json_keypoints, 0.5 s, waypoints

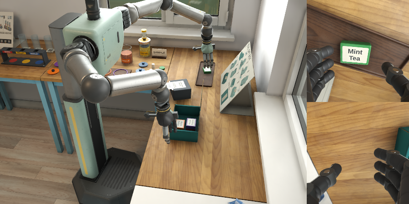R 502 -246 956, 15 3 -99, -14 99 1, 54, tips 0 -36 145, 23 34 147, 0 35 147, -23 35 147. L 515 613 875, 6 1 -100, -38 93 -1, 79, tips 0 49 145, 23 -47 147, 0 -48 147, -23 -47 147. Base. Camera 795 -1232 1913, -28 75 -60, 95 32 -3
{"right": {"points": [483.2, -249.8, 1074.4, 507.1, -282.7, 955.7, 496.4, -209.8, 956.2], "thumb": [0.0, -36.5, 145.2], "index": [23.0, 34.4, 146.6], "middle": [0.0, 34.9, 147.0], "ring": [-23.0, 34.5, 146.5]}, "left": {"points": [507.7, 611.3, 994.9, 496.4, 659.0, 874.6, 534.0, 567.2, 875.6], "thumb": [0.0, 49.2, 145.5], "index": [23.0, -47.0, 146.7], "middle": [0.0, -47.7, 146.8], "ring": [-23.0, -47.5, 146.6]}, "base": [0.0, 0.0, 0.000]}

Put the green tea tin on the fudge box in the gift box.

{"right": {"points": [483.5, -249.9, 1074.2, 507.3, -282.6, 955.4, 496.7, -209.8, 956.0], "thumb": [0.0, -36.1, 145.1], "index": [23.0, 34.5, 146.6], "middle": [0.0, 34.8, 147.0], "ring": [-23.0, 34.6, 147.1]}, "left": {"points": [508.8, 608.6, 988.8, 497.4, 656.4, 868.6, 535.1, 564.3, 869.5], "thumb": [0.0, 49.5, 145.4], "index": [23.0, -47.2, 146.7], "middle": [0.0, -47.2, 147.0], "ring": [-23.0, -47.5, 147.0]}, "base": [-0.1, -0.1, 0.000]}
